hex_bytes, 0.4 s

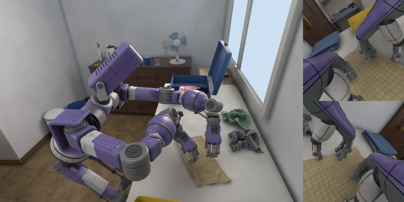R 132 652 605, 5 100 7, 64 2 -77, 40, tips 15 19 124, 21 75 125, 4 75 125, -12 75 121. L 228 651 627, -9 100 2, 8 -1 100, 40, tips 15 -19 124, 21 -75 125, 4 -75 125, -12 -75 122. Base. Camera 690, -4 49 87, 100 7 0

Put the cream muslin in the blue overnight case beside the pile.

8417EA8CE8008008009408008008008008008008008008008008008007F07E08CA800800800958800800800800800800800800800800800800800800800
